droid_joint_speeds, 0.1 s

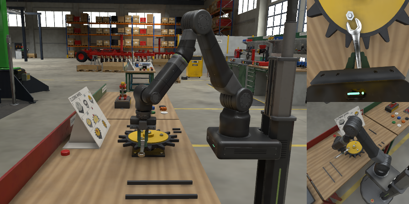R joints -28 44 93 -1 41 -60, 516 168 98, 3 1 -100, -100 2 -3, 17. Torso joints 496. Base. Camera 491 1293 510, -2 -98 -19, -100 2 1

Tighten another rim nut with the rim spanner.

[0.06, 0.00, 0.04, 0.00, -0.05, -0.06, 1.00, 0.000, 0.000, 0.000, 0.00]
